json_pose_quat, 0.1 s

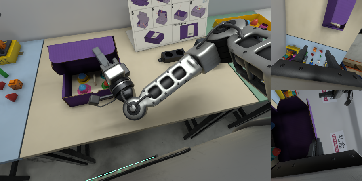R 447 -2 193, 92 31 25, -27 1 96, 2. L 533 233 287, 15 -1 -99, -99 5 -15, 60. Base. Head -17 57. Camera 106 -21 477, 52 -16 -84, -30 -96 0
{"right": {"position": [0.447, -0.002, 0.193], "rotation": [0.491, 0.332, 0.515, 0.619], "gripper": 0.002}, "left": {"position": [0.533, 0.233, 0.287], "rotation": [0.050, -0.685, 0.724, -0.055], "gripper": 0.060}, "base": [0.000, 0.000, 0.000], "head": [-0.300, 1.000]}

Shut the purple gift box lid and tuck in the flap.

{"right": {"position": [0.455, -0.003, 0.206], "rotation": [0.434, 0.397, 0.560, 0.584], "gripper": 0.000}}
